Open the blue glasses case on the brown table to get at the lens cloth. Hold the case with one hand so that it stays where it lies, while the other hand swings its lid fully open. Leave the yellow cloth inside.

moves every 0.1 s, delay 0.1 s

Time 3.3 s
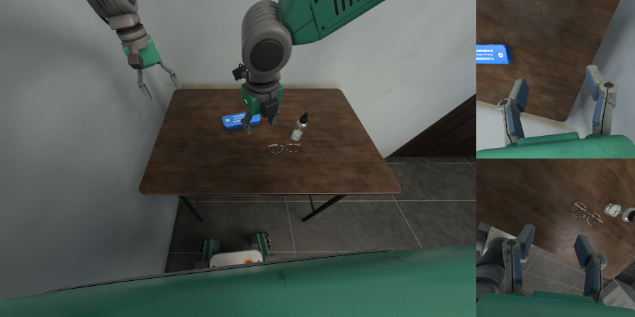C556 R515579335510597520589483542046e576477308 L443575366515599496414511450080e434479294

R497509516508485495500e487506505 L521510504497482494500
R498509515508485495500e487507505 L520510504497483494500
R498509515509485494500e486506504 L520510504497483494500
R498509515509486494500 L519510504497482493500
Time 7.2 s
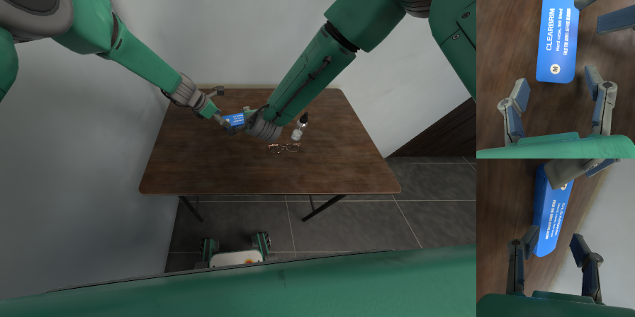C556 R507610373479559578485419557046e556502320 L484615378551581529550500413075e438508308

R499507503 L499512498
R500505502 L499509498
R500503501 L500505499
R500501500
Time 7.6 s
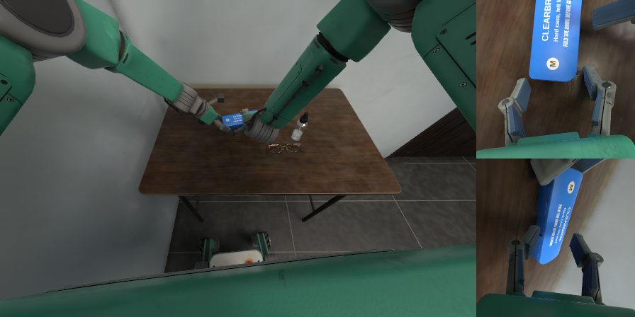C556 R506614375479559578484419557046e555507322 L483622378551581530550500413075e436513310

hold
hold
L500499499500500500473
L500499499
hold
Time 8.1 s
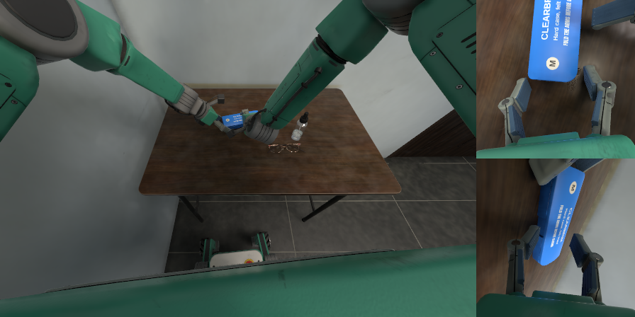C556 R506615376479559578484419557046e555507322 L484622379551581530550500413075e436514310

hold
hold
hold
hold
